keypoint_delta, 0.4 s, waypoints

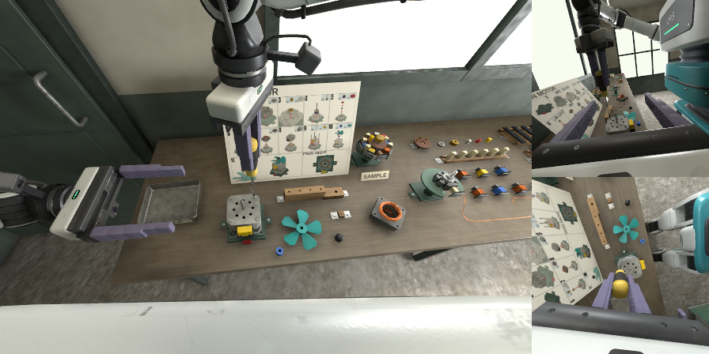R -31 295 263, 0 100 -1, -34 0 -94, 28. L -179 316 183, 99 5 10, 10 0 -100, 112. Base. Head -1 54. Camera 1353, 0 81 59, 100 0 0

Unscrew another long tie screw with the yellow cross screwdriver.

R498499498504500461498501541 L500500500500500500500499500 B500500500 E500500
